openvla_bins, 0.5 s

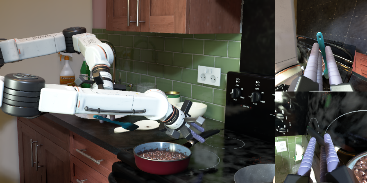R 212 154 1305, 66 47 59, 31 54 -78, 29. L -99 82 1195, 15 84 -52, -74 44 50, 23. Camera 454, 1 -98 -18

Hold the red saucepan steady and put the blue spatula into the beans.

128 128 128 128 128 128 42 158 165 115 106 169 92 33
